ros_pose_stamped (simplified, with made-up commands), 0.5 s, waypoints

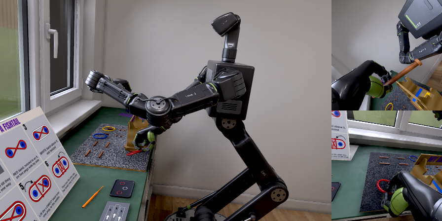R 381 188 55, 14 42 -90, 91 -41 -5, 0, tips 18 36 106, 19 54 108, 6 44 67, -10 41 60, -22 40 54. L 485 58 259, -21 -54 -81, 38 72 -58, 9, tips 15 -34 124, 23 -59 125, 6 -58 125, -10 -43 56, -22 -42 51. Base. Camera 285 1239 515, 1 -97 -24, -99 -3 10
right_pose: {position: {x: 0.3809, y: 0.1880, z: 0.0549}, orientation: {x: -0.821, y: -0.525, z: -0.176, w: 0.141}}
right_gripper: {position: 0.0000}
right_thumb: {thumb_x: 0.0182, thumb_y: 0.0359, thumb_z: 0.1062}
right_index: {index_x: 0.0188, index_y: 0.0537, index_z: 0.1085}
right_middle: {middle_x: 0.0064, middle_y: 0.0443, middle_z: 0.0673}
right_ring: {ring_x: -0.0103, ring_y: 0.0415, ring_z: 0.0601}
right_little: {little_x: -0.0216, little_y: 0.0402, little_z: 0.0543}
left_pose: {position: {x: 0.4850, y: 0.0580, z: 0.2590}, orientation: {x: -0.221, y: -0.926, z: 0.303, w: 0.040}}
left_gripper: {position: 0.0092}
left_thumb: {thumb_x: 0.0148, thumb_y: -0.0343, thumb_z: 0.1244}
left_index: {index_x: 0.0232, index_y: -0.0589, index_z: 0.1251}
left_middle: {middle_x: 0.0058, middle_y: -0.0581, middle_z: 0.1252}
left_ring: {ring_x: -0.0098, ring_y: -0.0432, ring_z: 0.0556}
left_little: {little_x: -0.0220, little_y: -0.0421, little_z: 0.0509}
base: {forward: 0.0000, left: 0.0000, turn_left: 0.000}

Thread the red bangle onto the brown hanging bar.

right_pose: {position: {x: 0.2976, y: 0.1989, z: 0.1202}, orientation: {x: -0.733, y: -0.574, z: -0.111, w: 0.349}}
right_thumb: {thumb_x: 0.0176, thumb_y: 0.0377, thumb_z: 0.1059}
right_index: {index_x: 0.0194, index_y: 0.0507, index_z: 0.1065}
right_middle: {middle_x: 0.0064, middle_y: 0.0444, middle_z: 0.0669}
right_ring: {ring_x: -0.0105, ring_y: 0.0417, ring_z: 0.0601}
right_little: {little_x: -0.0212, little_y: 0.0401, little_z: 0.0543}
left_pose: {position: {x: 0.4850, y: 0.0576, z: 0.2586}, orientation: {x: -0.221, y: -0.926, z: 0.303, w: 0.040}}
left_gripper: {position: 0.0000}
left_thumb: {thumb_x: 0.0154, thumb_y: -0.0460, thumb_z: 0.1204}
left_index: {index_x: 0.0224, index_y: -0.0537, index_z: 0.1235}
left_middle: {middle_x: 0.0060, middle_y: -0.0518, middle_z: 0.1224}
left_ring: {ring_x: -0.0099, ring_y: -0.0434, ring_z: 0.0555}
left_little: {little_x: -0.0213, little_y: -0.0413, little_z: 0.0516}
base: {forward: 0.0000, left: 0.0001, turn_left: 0.000}
